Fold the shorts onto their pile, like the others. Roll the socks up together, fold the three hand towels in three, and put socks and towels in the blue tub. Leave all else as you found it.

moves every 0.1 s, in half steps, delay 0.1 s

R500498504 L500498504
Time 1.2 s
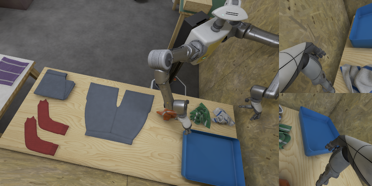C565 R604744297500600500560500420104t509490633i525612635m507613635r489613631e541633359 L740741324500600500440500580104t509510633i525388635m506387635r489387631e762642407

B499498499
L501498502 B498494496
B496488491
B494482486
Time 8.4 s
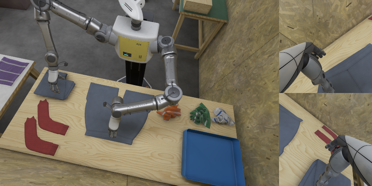C565 R364744372500600500482500402104t509490633i525612635m507613635r489613631e366633459 L476741290500600500518500598104t509510633i525388635m506387635r489387631e567672326

Re494514511
R502498504t500501500i500499500m500499500r500499500 L504498505t500499500i500501500m500501500r500501500
R505498491500496500500t501504501i500495501m500495500r500495500 L506498517500504500500t501495501i500505501m500505500r500505500
R502498477501492502500t501508501i500492501m500492500r500492500e490518487 L508498536500508500500t501492501i500508501m500508500r500508500
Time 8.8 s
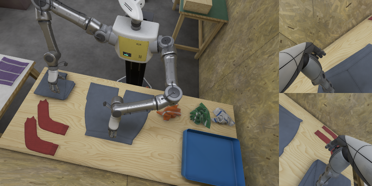C565 R364743371501600500483500402104t509491633i525611635m507612635r489612631e365635462 L476741291500600500518500598104t509509633i525389635m506388635r489387631e567673326

R502496457499488503500t502510500i500491500m500490500r500490500e484530479 L508500560500514500500t502490500i500510500m500510500r500510500
R503496441498484501500t502511500i500490500m500489500r500489500e477550475 L509498580500520500500t502490500i500510500m500511500r500511500
R503496432498484501500t502509500i500491500m500489500r500489500 L507498590500522500500t502491500i500509500m500511500r500511500
R507496435498482501500t502509500i500490500m500489500r500489500 L506500592500522500500t502491500i500510500m500511500r500511500
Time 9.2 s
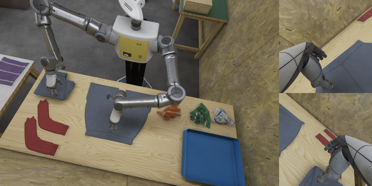C565 R364743360500600500492500400080t511503634i525599636m506600635r489600631e362640458 L478741304500600499529500596080t511497634i525401636m506401635r489400631e571672326

R510496438500480500500t502510500i500490500m500489500r500489500 L502498594502522499500t502490500i500510500m500511500r500511500
R516496435500478500500t502511500i500490499m500489500r500489500 L500498593502524499500t502489500i500510500m500511500r500511500
R520498431499478503500t502510500i500490500m500489500r500489500 L496500590502524499500t502490500i500510500m500511500r500511500
R520498431499478503500t501508500i500495500m500495500r500495500 L495500588502524499500t501492500i500505500m500505500r500505500
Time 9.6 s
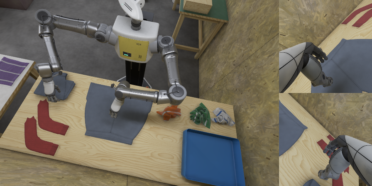C565 R366743346501600501507501400055t513515634i525586635m506586635r489586631e356664457 L477741324500600499545501589055t513485634i525414636m506414635r489414631e572671326

R523496432498478501500t500502500i500495500m500496500r500496500 L492500590503526501500t500498500i500505500m500504500r500504500
R524496433498478501500t500502500 L487500590503526501500t500498500
R527496436498476501500t500502500i500497500 L483500590500528500500t500494499i500506499m500503499
R532496436498476501500t501514498i499492499m500495499 L480500589500530500500t500501500i500501500m500501500
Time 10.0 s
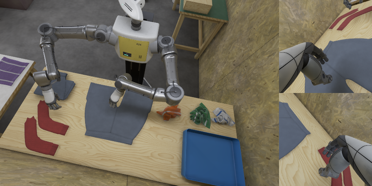C565 R371743330500600500526500403043t514520634i525580635m506580635r489580631e355683441 L474742345500600499563500578042t514479634i525421636m506420635r489420631e567671326

R537496438498474501500t500501500i500499500m500499500 L476500586502532499500t500499500i500501500
R540496439498472501500i500501500m500501500 L473500583502532499500i500498500
R544498444500472500500t499494501 L466502578500532500500
R550502446500472500500m500501500 L461506576501534502500e448516507
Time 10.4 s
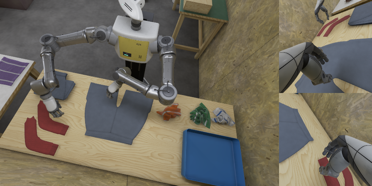C565 R378743318500600500543500409040t514523634i524578635m506579635r489580631e357689429 L469742360501600500578500563041t514478634i525421635m506420635r489420631e559671326

R554504450498472501500 L453508573501532502500e443518507
R559508452498472501500 L448512569501532502500e436518515
R558510455498474501500 L442514565500530500500e435516513
R562512458500474500500 L439514562502530499500
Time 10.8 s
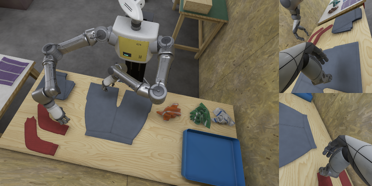C565 R389745307500600500560500420042t514522634i525579635m506580635r489580631e361695414 L458745375500600499590500543041t514478634i525420635m506420635r489420631e546674328

R563514459500476500500 L436516557503528501500
R564516463498476501500 L433518551501528502500
R567516469498478501500 L432520548501526502500
R570516471498478501500 L428520545501526502500
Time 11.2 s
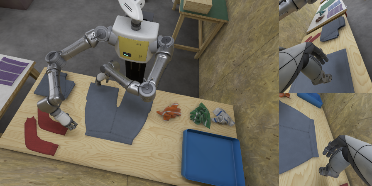C565 R402749298500600500574500433042t514522634i525579635m506580635r489580631e369700401 L443749387501600500597499523041t514478634i525420635m506421635r489420631e531677333

R570518474500478500500 L424520540501526502500
R569518477500478500500 L424520536501524502500
R560514483500482500500 L438516527499520503500
R546510489498486501500 L455512517499514503500e472520520
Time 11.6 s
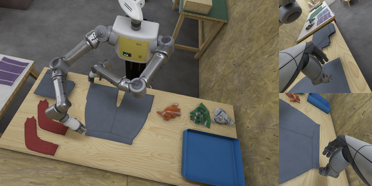C565 R417753292500600500584500446042t514522634i525579635m506580635r489580631e376704390 L427753395501600500600499504041t514478634i525420635m506420635r489420631e517679340

R527502496 L476504509501508502500e487518510
Le497512504
R504498503500500500500
R501498502
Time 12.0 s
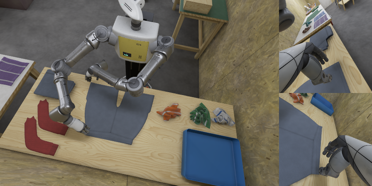C565 R421754291500600500586500449042t514522634i525579635m506580635r489580631e380705387 L423754396501600500600499499041t514478634i525420635m506421635r489420631e513682343

hold
L503500501
hold
R504496503
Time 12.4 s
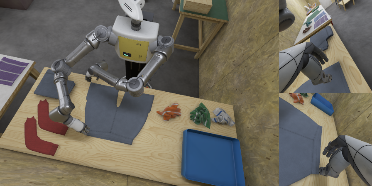C565 R421754291500600500586500450042t514522634i525579635m506580635r489580631e380705387 L423755396501600500600499499041t514478634i525420635m506421635r489420631e513682343

R504494505 L504498503
hold
L505498502
hold
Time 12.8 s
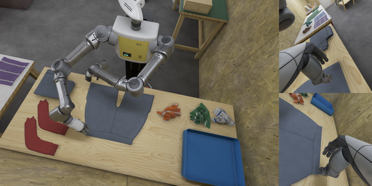C565 R421754291500600500586500449042t514522634i525579635m506580635r489580631e379705387 L423755396501600500600499499041t514478634i525420635m506421635r489420631e513682342

hold
R504510500 L498510501
R505526497 L494524501
R507544497 L487542501
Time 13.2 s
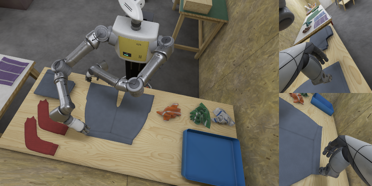C565 R421756291500600500586500450042t514522634i525579635m506580635r489580631e380705387 L422756396501600500600499499041t514478634i525420635m506421635r489420631e513682343

R506554495 L484554499499500503500
R506560495 L485558501e492552517
R508560494 L484558499e501570517
R509558496 L485558501e500568520
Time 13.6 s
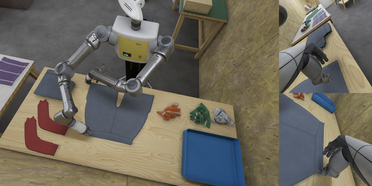C565 R422768290500600500586500450042t514522634i525579635m506580635r489580631e383711386 L419768396500600500600500499041t514478634i525420635m506421635r489420631e511690345

R508556494 L487556500e501564522
R507546497 L487544500e505560520
R505534497 L491532500e505546515
R504516500 L496516502
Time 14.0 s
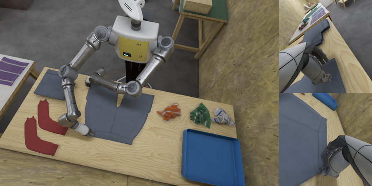C565 R423779288500600500586500450042t514522634i525579635m506580635r489580631e388716384 L415779395500600500600500499041t514478634i525420635m506421635r489420631e511704350

L501504502
hold
hold
hold
hold
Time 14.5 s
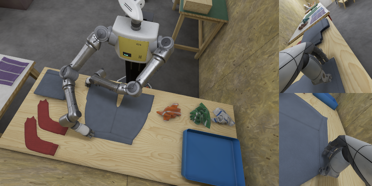C565 R424781288500600500586500449042t514522634i525579635m506580635r489580631e389717384 L415781395500600500600500499041t514478634i525420635m506421635r489420631e511706351

hold
L503496501
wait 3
R501498502
R501500502 L502502504
R503502501 L502504504
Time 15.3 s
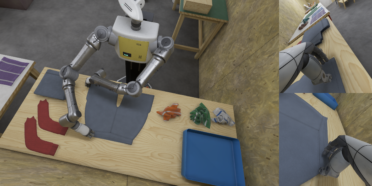C565 R423781288500600500586500449042t514522634i525579635m506580635r489580631e389717384 L415780395500600500600500499041t514478634i525420635m506421635r489420631e511706351

L504504503
L503502501
R502500504 L503502501
hold
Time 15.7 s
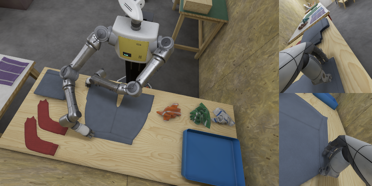C565 R424781288500600500586500450042t514522634i525579635m506580635r489580631e389717384 L415781395500600500600500499041t514478634i525420635m506421635r489420631e511707351

R502502504
R503502501 L503500501
R503502501
L503502501
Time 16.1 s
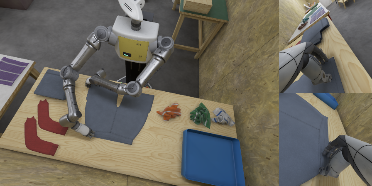C565 R423782288500600500586500450042t514522634i525579635m506580635r489580631e389718384 L415782395500600500600500499041t514478634i525420635m506421635r489420631e511707351

R504500503
R504502503
hold
hold
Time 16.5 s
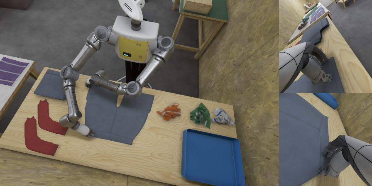C565 R424783288500600500586500449042t514522634i524579635m506580635r489580631e390718384 L415782395500600500600500499041t514478634i525420635m506421635r489420631e511707351

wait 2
R503500501i501501500 L501502502
R503502501
L504502503
R502502504m500501501 L503502501
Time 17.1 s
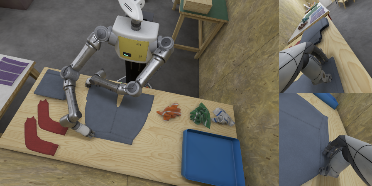C565 R424783288500600500586500449041t514521634i525579635m506579635r489580631e390718384 L415783395500600500600500499041t514478634i525420635m506421635r489420631e511708351

L503502501
Ri500502501
R503504501 L503500501
L503502501
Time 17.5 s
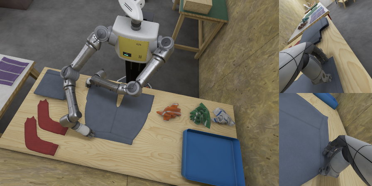C565 R424783288500600499586500449041t514522634i525579635m506579635r489580631e390718384 L415783395500600500600500499041t514478634i525420635m506421635r489420631e511708351

Rt500501500
R502504504i500503500 L503502501
Rm500502501 Lt500501500
L503504501
Lm500499500
hold
R503502501 L503502501t500500501
Ri500503500
Rm500502500 L503504501t500501501
hold
Li500501500
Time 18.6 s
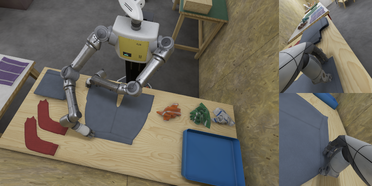C565 R424783288500600500586500449042t514522634i525580635m506580635r489580631e390718384 L415784395500600500600500499041t514478634i525420635m506420635r489420631e511708352

Ri501502501 Lm501499501
Rm500502501
hold
Rt500500499
R502504504t500501499i500499500m500501500r500499500 Lt500499500m500501501r500501500
Rt501505500i500495500m500496500r500495500 L503504501t501495500i500504500m500505500r500505500
Rt500503501i500494500m500495500 Lt501494500
Rt500503501i500494500r500495500 Li500505500m500506500r500505500
Rt501504500i500494500m500495500r500495500 L503502501t501493499i500505500m500505500r500505500
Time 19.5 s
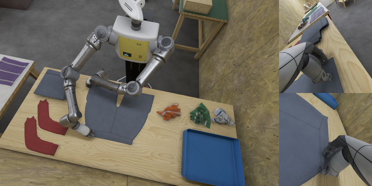C565 R424783288500600499586499449036t514525634i525577636m507577635r489576631e390718384 L415783395500600500600500499035t514476635i525424635m507424635r489424631e511708352

Rt501505500i500493500m500495500r500495500 Lt501493499m500505500r500505500
Rt501506500i500493500m500495500r500495500 Li500505500m500506500r500505500
Rt501505500i500493499m500495500r500495500 L501504502t501495500i500505500m500505500r500505500
Rt501505500i500492499m500495500r500495500 Li500505500m500505500r500505500
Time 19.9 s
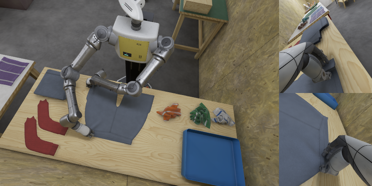C565 R424783288501600499586499449026t515529635i525571636m507572635r489570631e390718384 L415783395500600500600500499025t515471634i525430635m507431635r489430631e511708351

Rt501506500i500492499m500495500r500495500 L503502501t501495500i500505500m500505500r500505500
Rt501506500m500495500r500495500 Lt501494500i500505500m500505500r500505500
R501504502t501507500i499494500m500495500r500495500 Lt501494500i500505500m500506500r500505500
Rt501507499i499494500m500495500r500495500 Lt501493500i500505500m500505500r500505500
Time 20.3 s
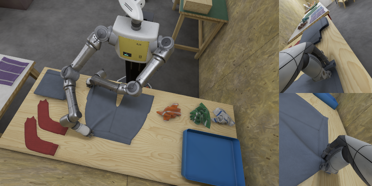C565 R424783288500600500586500449016t516533635i525565636m507566635r489563631e390718384 L415783395500600500600500499016t515469635i525436635m507436636r489436631e511708352

R501504502t501508499i499494500m500495500r500495500 Lt501492500i500505500m500506500r500505500
Rt501508499i500492499m500495500r500495500 Lt501492499i500505500m500506499r500505500
Ri500497499m500494500r500494500 Lt501497499i500506500m500506499r500505500
Rt501507500m500494500r500494500 Li500506500m499507499r500506500
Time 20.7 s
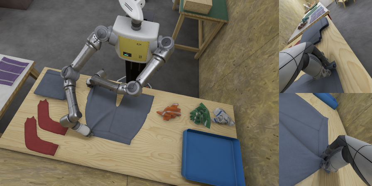C565 R424783288500600500586500449006t516538635i525560636m507560636r489557632e390718383 L415783395500600500600500499009t516466636i525441636m507441636r489442632e511708351

Rt500502499m500494499r500495500 Li500507499m499507499r500506500
Rt501507498i499495499m499497499 L503502501t501490498i499505498m499503499
Rt503525490i497485495m499492496 Lt503471491i496513494m500507496
Rt505541480i495477489m499488493 Lt506455480i494521489m499511493
